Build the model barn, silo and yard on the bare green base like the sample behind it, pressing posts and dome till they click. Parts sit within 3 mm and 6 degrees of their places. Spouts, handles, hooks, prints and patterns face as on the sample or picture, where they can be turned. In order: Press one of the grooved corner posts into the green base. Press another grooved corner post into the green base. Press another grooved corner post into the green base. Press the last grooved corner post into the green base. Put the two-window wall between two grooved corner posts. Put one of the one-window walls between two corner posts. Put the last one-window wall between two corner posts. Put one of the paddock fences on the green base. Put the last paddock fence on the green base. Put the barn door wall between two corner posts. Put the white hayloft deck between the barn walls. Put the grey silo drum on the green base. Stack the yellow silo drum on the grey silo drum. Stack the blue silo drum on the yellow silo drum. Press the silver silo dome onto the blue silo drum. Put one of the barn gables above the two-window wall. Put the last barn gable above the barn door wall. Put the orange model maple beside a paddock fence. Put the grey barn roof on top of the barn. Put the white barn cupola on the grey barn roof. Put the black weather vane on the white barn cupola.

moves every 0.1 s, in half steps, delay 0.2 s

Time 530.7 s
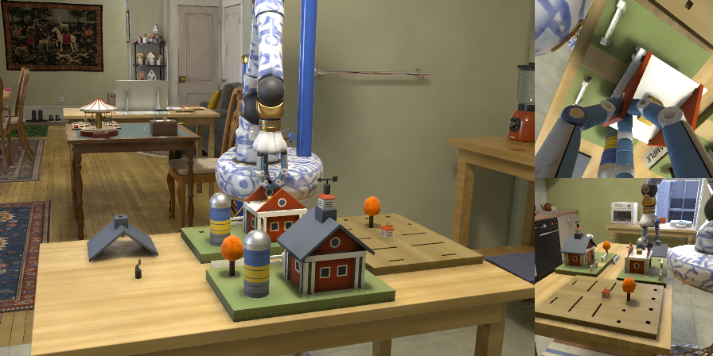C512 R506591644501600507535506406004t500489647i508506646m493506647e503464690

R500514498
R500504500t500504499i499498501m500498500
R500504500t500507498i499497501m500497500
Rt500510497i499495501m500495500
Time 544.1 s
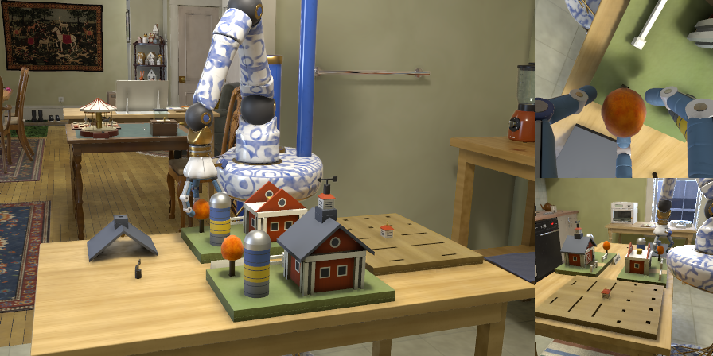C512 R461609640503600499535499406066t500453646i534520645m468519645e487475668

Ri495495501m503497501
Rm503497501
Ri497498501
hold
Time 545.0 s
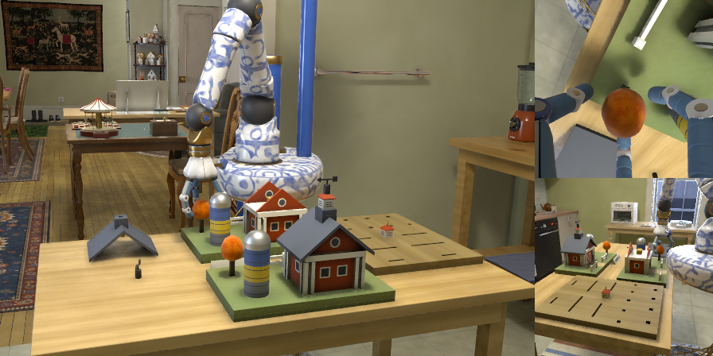C512 R461609640502600499535499406068t500453646i534520647m466520647e487475668

R498450500500502500500
R487446492500512500500
R474450486500524500500
R462470480502534500500
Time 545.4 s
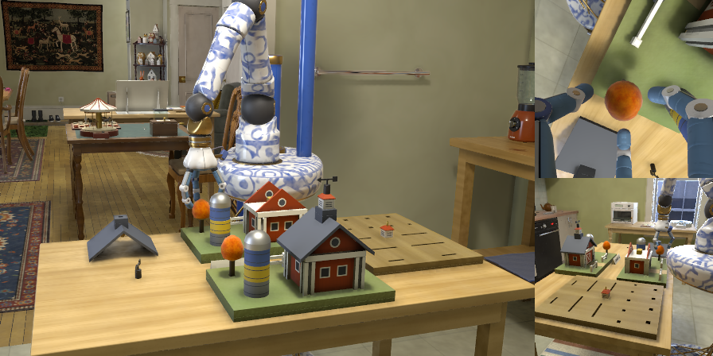C512 R461601640502600499534498406068t500453646i534520647m466520647e490471674

R457490477502538500500
R455502477502540500500e495520463
R455504477500540500500e496522461
R455504477500538502500
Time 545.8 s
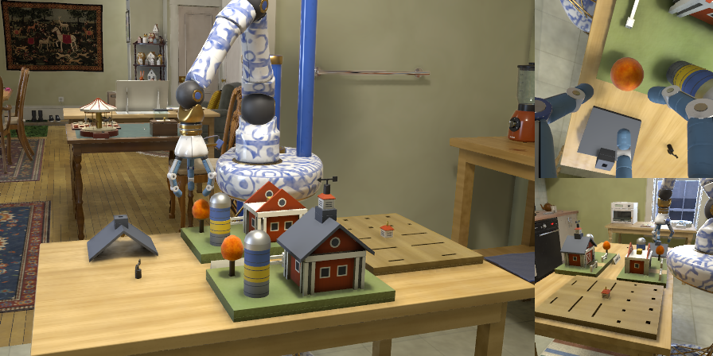C512 R454594637502600500513499401068t500453646i534520647m466520647e491471675

R455504477500538502500
R455504477500538500500
R455504477500540500500
R455506479500540500500
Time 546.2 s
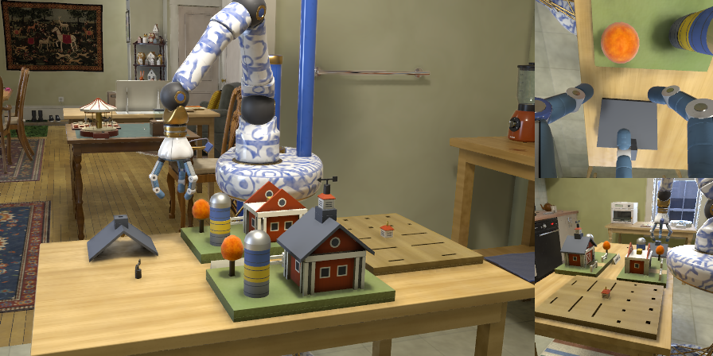C512 R445595632502600500485500401068t500453646i534520647m466520647e489475667

R457506477500540502500
R455504477500540502500
R455502477500538502500
R457504477500538500500
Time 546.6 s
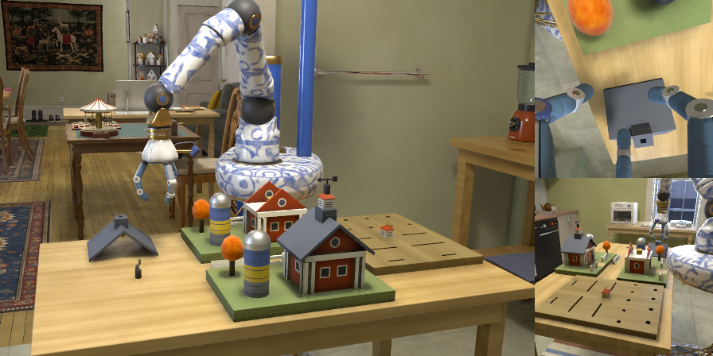C512 R435596627502600500457501410068t500453646i534520647m466520647e486481660

R457504479500540500500
R455504477500540500500
R455504477500538502500
R455504477500538502500
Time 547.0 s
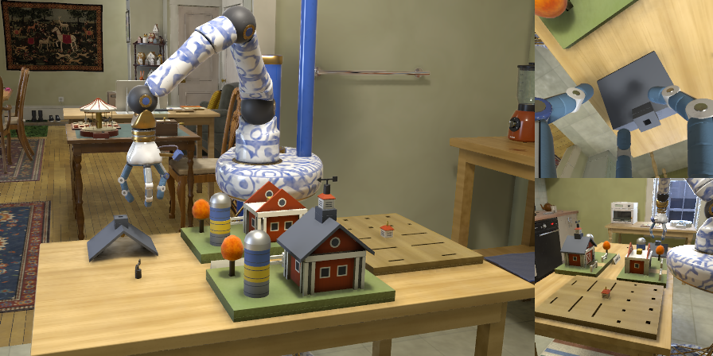C512 R426597623502600500433501425068t500453646i534520647m466520647e483487654

R457504479500538502500
R457504477500540500500
R459506480498538500500
R466514483498530502500
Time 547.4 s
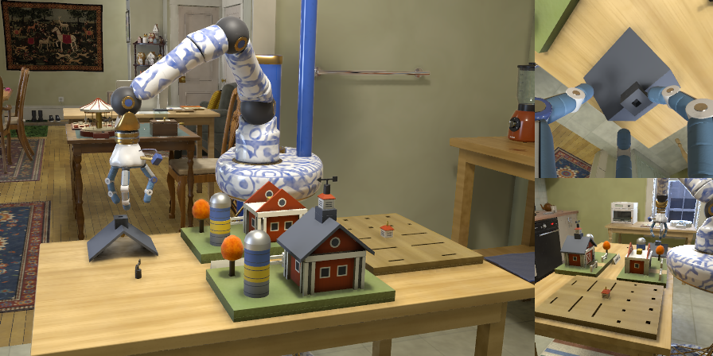C512 R417598618501600501415501447068t500453646i534520647m466520647e478494649

R477520489500520502500
R489516492500510502500
hold
hold
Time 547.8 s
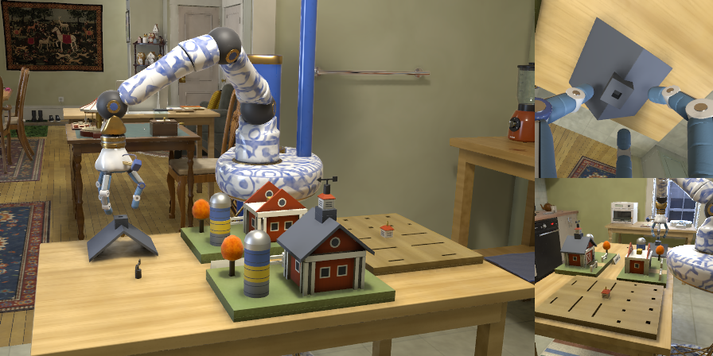C512 R409601614501600500406501467068t500453646i534520647m466520647e474501645

hold
Ri491494500m508495500
Ri488493500m512493500
Ri487493500m512493500
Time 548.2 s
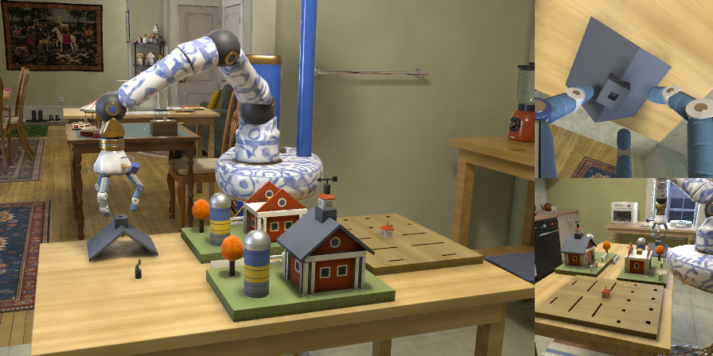C512 R409602614501600500405501469068t500453646i534520647m466520647e474501645

Ri491495500m510494500
hold
hold
hold
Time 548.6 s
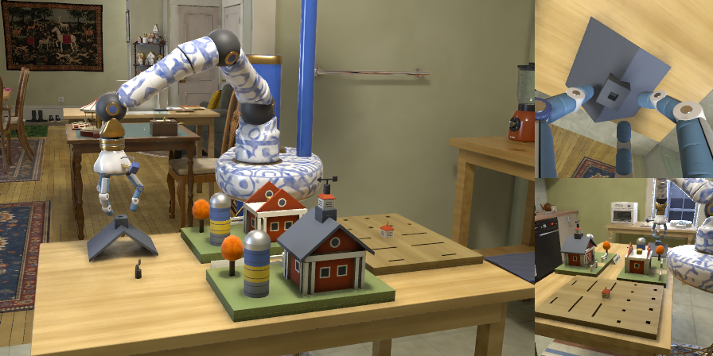C512 R409601614501600500405501468049t500453646i521512647m478513647e474501645

hold
hold
R498514502e499512492
R498528502
R498536500
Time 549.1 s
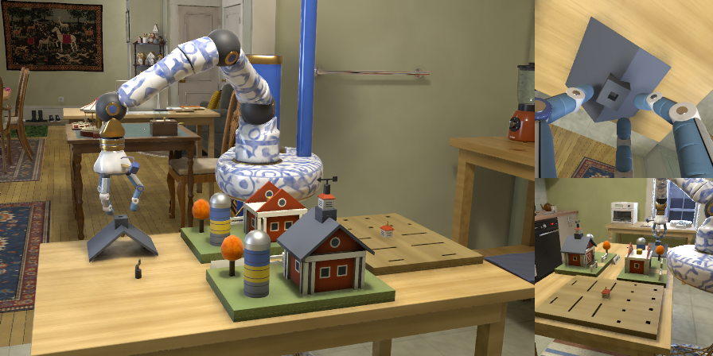C512 R409601614501600500405501468044t500453646i519511647m481511647e474501645

R498536500
R500524502
hold
hold
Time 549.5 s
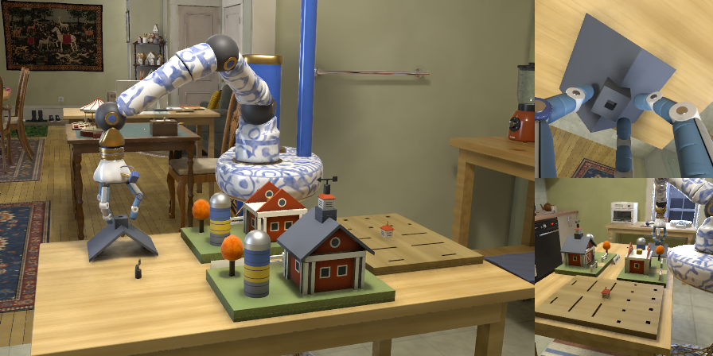C512 R409608614501600500405501468044t500453646i519511647m481511647e473505643

hold
Rt500511500i492495500m508495500
hold
hold
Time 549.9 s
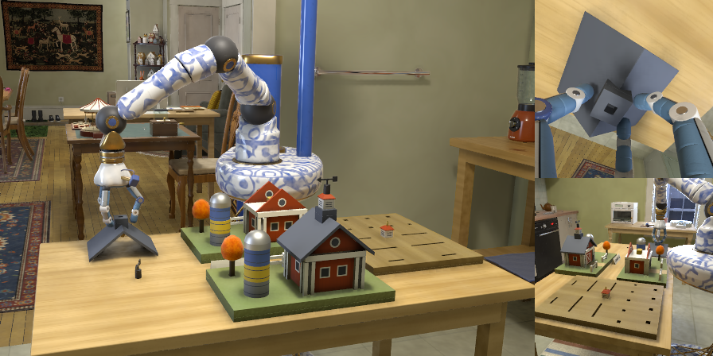C512 R409609614501600500405501468044t500453646i519511647m481511647e472506643

Rt500506500i496497499m505498499
Rt500508500i494496498m506496498
Rt500511499i493495497m508495497
Rt500512498i492493496m508493497
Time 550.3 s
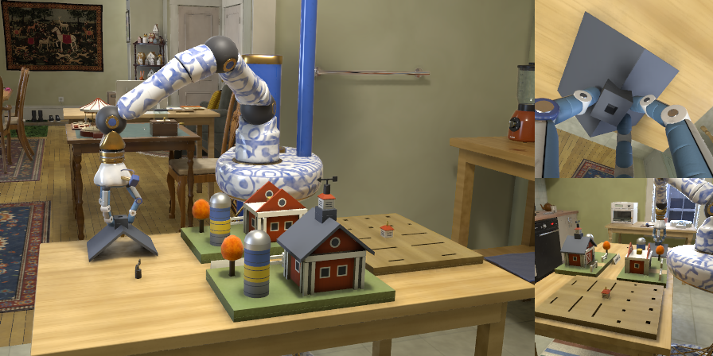C512 R409609614501600500405501468029t500461647i512508648m488508647e472506643

Rt500513497i492491495m507491496
Rt500513495i493490494m505489494
Rt500514494i494488493m504488493
hold
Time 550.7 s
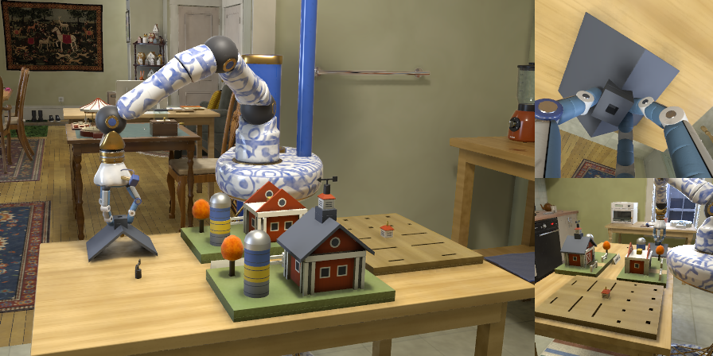C512 R409609614501600500405501468024t500463648i509507647m491508647e472506643

hold
R500496500
R500492500
R500490500
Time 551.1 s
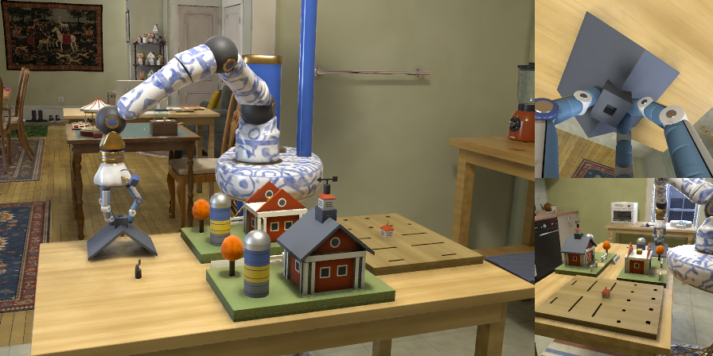C512 R409609614501600500405501468024t500462646i508506645m491505646e472506643

R502484500
R512462502
R525434506
R543416508
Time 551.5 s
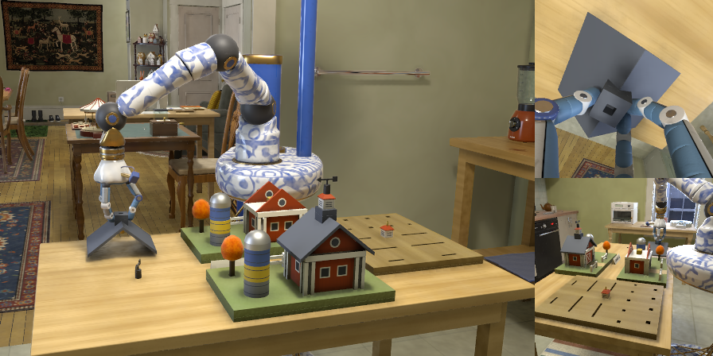C512 R409607614501600500405501468023t500461646i508506645m491505645e473505643

R557410510
R567408512
R567408514502498498500e562440544
R567408512e560446547
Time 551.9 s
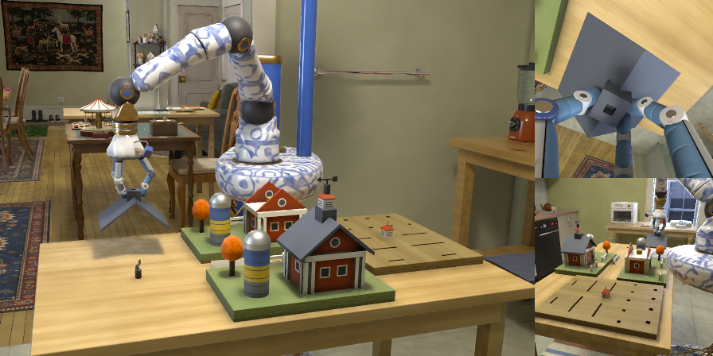C512 R418590616500600499405500468023t500461646i508506645m491505645e482493649

R569410512e555448555
R573414515e553448562
R581424516e551452566
R593450516e548456570
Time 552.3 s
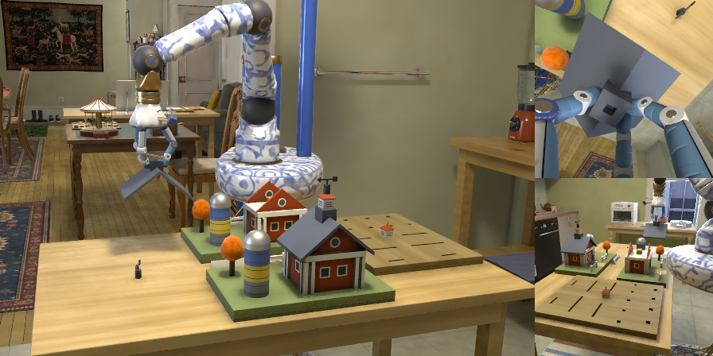C512 R433571619501600500405500467023t500461646i508506645m491505645e494481659

R606476520500498498500e546462573
R612490521
R614492521
R612494521502498498500
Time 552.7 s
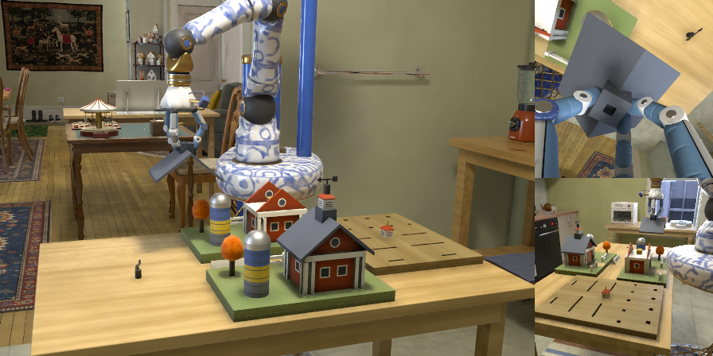C512 R452562622501600500406501467023t500461646i508506645m491505645e504471674

R612494523
R612496521
R612502523
R608518520500498498500
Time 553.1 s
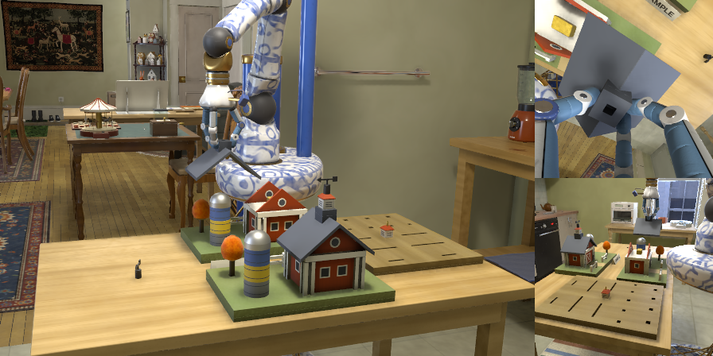C512 R473561626501600500406501466023t500461646i508506645m491505645e508465691

R602536519
R592554518
R581566516502498498500
R551566512e563516471
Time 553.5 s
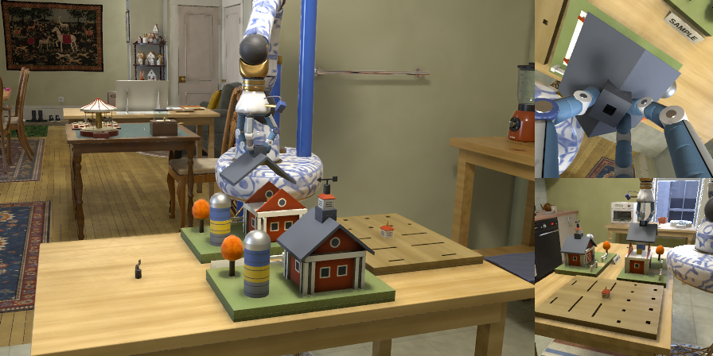C512 R498566631500600501406501465023t500461646i508506645m491505645e505463700

R523556505
R506532501
hold
hold
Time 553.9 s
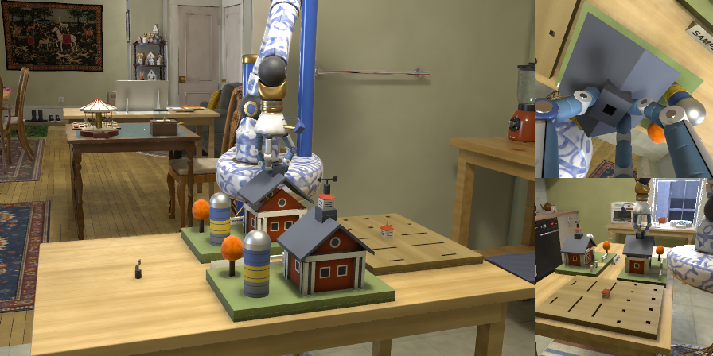C512 R507579633501600502407501464023t500461646i508505645m491505645e516465695

hold
R500500500
R500502500
R498510500500500498500
R498520498501498496500
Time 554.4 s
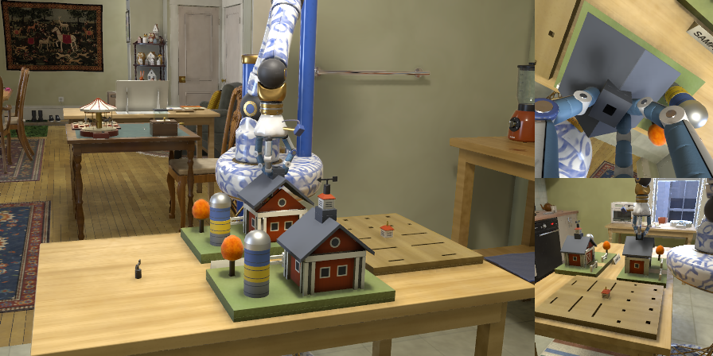C512 R507579633501600501407502464023t500461646i508505645m491505645e517466694

R498524498501498496500
R498522500
R498516500
R500510500
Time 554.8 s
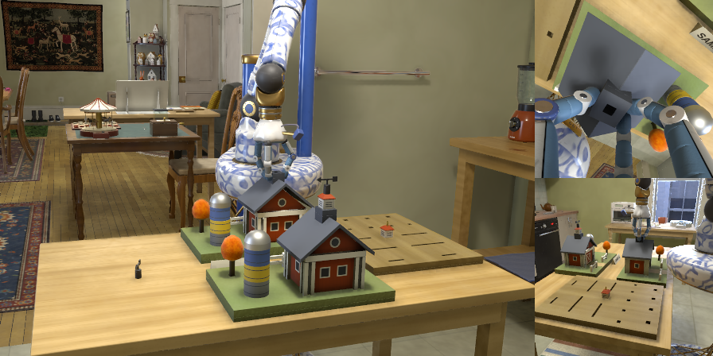C512 R507583632503600502407504463023t500461646i508505645m491505645e518467691

R500506500
hold
Rt500505501i504501503m498501503
Rt500508501i506501504m497502504
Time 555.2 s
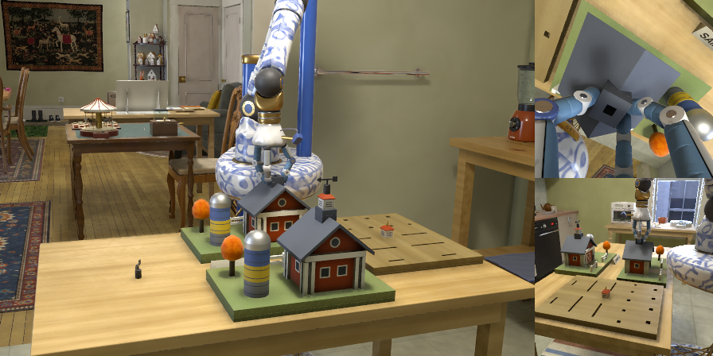C512 R507585632504600502407504463023t500461646i508505645m491505645e519468689

Rt500496501i512505501m490506501
Rt500489499m490504499
Rt500483497i510504499m490503499
Rt500491498i506504498m493503498
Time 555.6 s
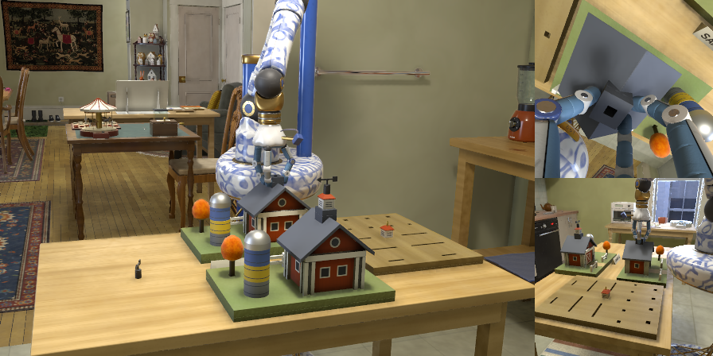C512 R507586632504600502407504463034t500460648i515509647m485509647e519468689

Rt500500499i502502499m498501499
Rt500505501i499500500m501500500
Rt500505501i498499501
hold
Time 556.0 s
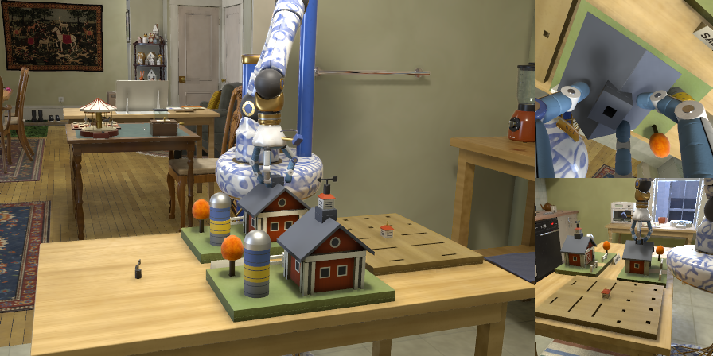C512 R507586632503600502407504463051t500449646i522513645m478512646e520468689

hold
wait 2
R500490500
R500480500
R500470502
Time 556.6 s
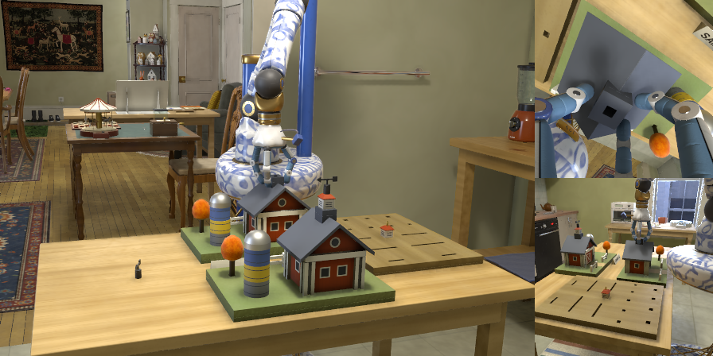C512 R507586632503600502407504463046t500453646i520511646m480511646e520468689

R504464501
R524460502500488500500
R544462502500476500500
R560476507500468500500
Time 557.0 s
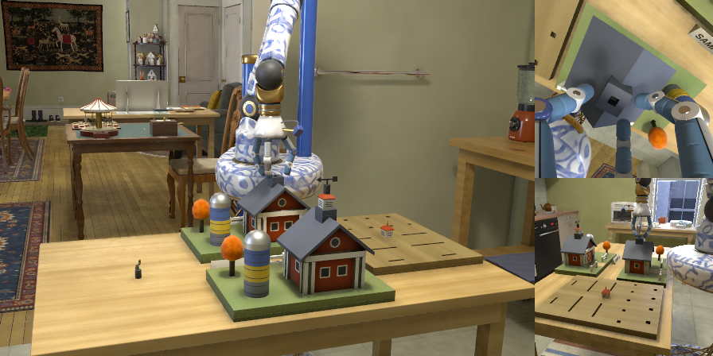C512 R507579632504600502407504463046t500453646i520511646m480511646e516466693

R568490508500464500500
R572502507498462500500
R572510507498462500500
R570518506500462500500
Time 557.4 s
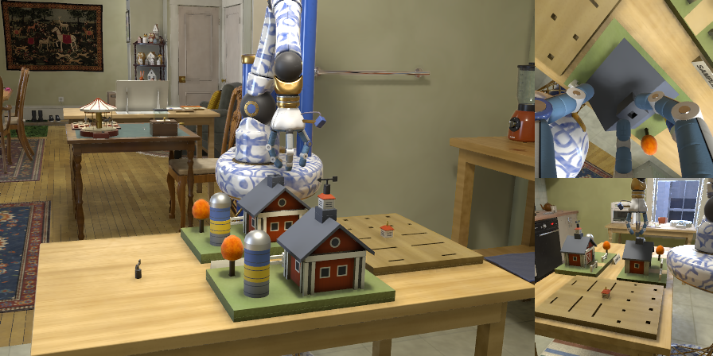C512 R520575633503600502419503442046t500453646i520511646m480511646e514464698

R570526506500462500500e546514493
R570532506498464500500
R572536507498464498500
R570538506500462498500
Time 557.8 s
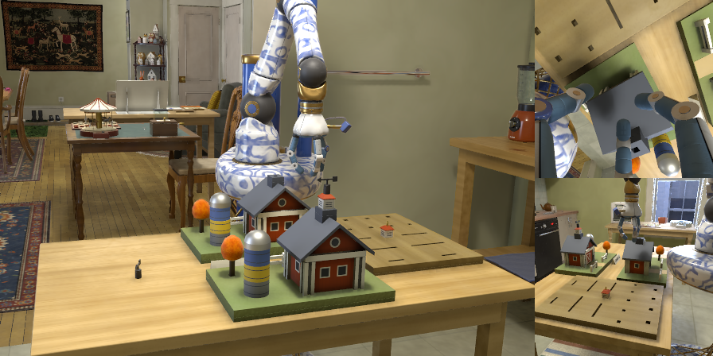C512 R535579634501600502438502422046t500453646i520511646m480511646e521466697

R568538506500462500500
R570538508498462500500
R570536506498462498500
R570536506498462498500
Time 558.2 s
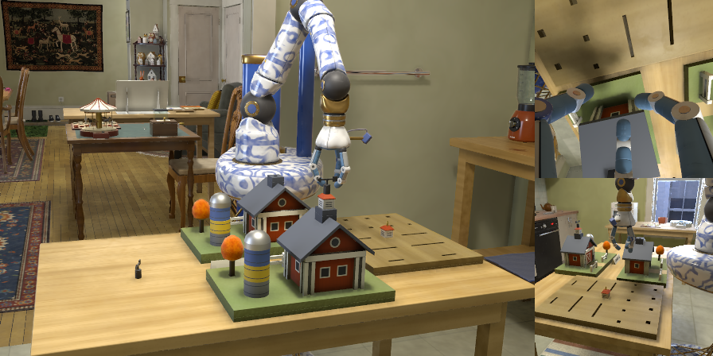C512 R549587636501600502461502408046t500453646i520511646m480511646e531471694

R570536506498462500500
R570538508500464500500
R570538506500464500500e544532490
R570538506500462498500e542534490
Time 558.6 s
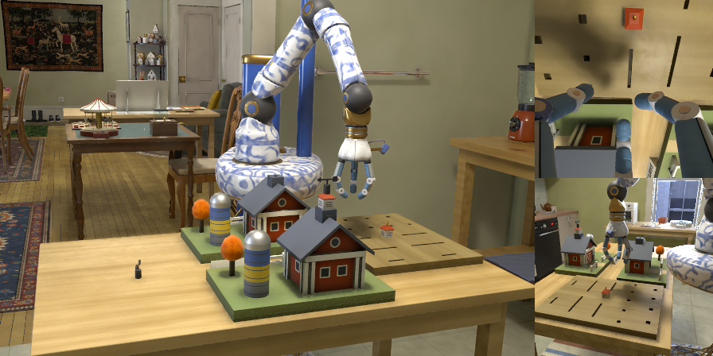C512 R564595637500600501488501401046t500453646i520511646m480511646e539476691

R570536508498462498500
R568536506498464500500
R564536505500464500500
R552534504500472498500
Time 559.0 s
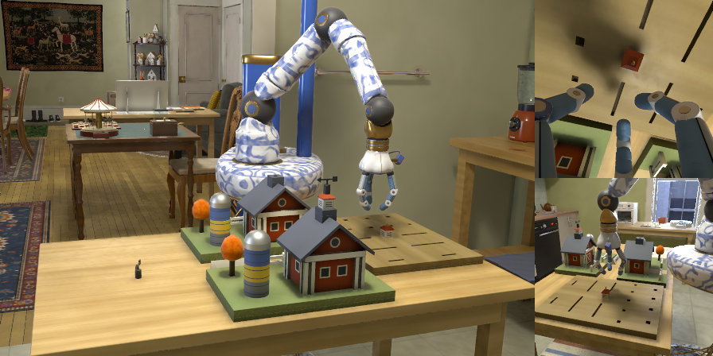C512 R579603638500600501515501401046t500453646i520511646m480511646e548483689

R534530503500482498500
R516518502
R506508501
hold
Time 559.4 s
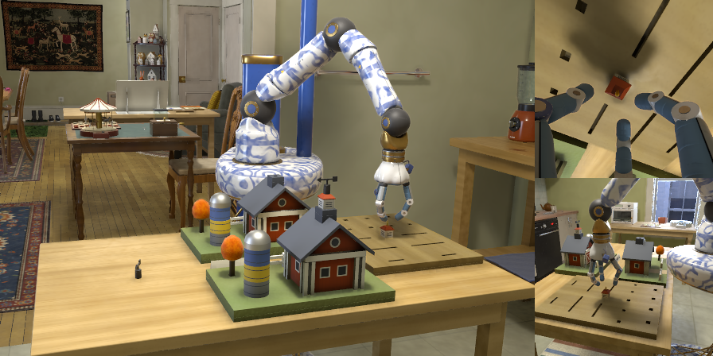C512 R588609639500600501531501405046t500453646i520511646m480511646e555490686

hold
R498498500500498500500t500505500
hold
hold
